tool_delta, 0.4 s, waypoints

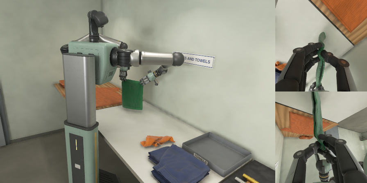R 59 408 1607, -76 59 28, -35 0 -94, 3, tips 0 -10 145, 23 2 145, 0 12 149, -23 -6 144. L -112 404 1674, 0 100 1, 36 0 93, 3, tips 0 7 143, 23 -6 144, 0 -13 147, -23 -6 145. Base. Camera 722, 1 30 95, 100 -5 0

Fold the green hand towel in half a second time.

R506500512500499500497t500514493i500495498m500487494r500499500 L504500494499504500497t500492496i500501499m500509497r500502500 B500500500
